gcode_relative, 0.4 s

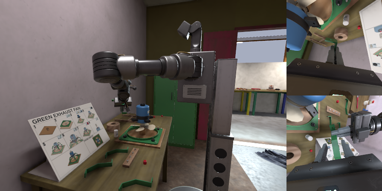R 544 67 271, -19 70 -69, -40 58 71, 45. L 516 114 223, 40 -58 -71, 82 57 -1, 3. Base. Camera 51 950 459, 34 -93 -14, -94 -34 0

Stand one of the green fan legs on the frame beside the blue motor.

T1 G91 G1 X-5.5 Y21.2 Z-20.3
T2 G91 G1 X0.0 Y0.0 Z0.0 A0.0 B0.0 C0.0 S0.0
